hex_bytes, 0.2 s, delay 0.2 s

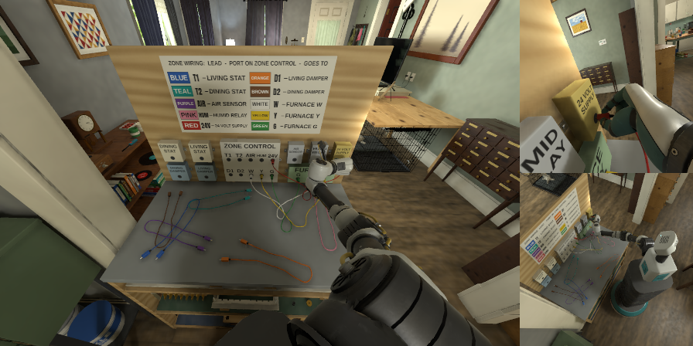R 396 502 701, 32 52 79, 94 -26 -21, 0, tips 12 38 123, 17 59 126, 7 45 63, -10 43 56, -22 42 51. Base. Head -38 39. Camera 1554, 0 63 78, 100 0 0

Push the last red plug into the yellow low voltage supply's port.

7E37ED7E97B881A836FFF812800802800800800800800800800800800800800800800800800800800
